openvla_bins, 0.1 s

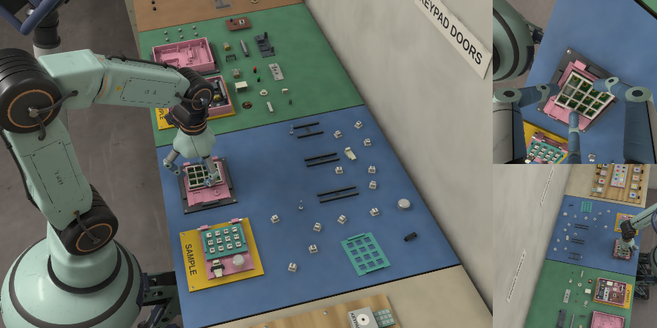R -119 21 1209, -2 68 73, 97 -16 18, 59, tips 0 -34 139, 36 18 143, -35 18 142. Base. Camera 936, -6 -67 -74

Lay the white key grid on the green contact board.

128 129 129 128 128 128 81 128 128 128 128 128 128 128 128 128 128 128 128
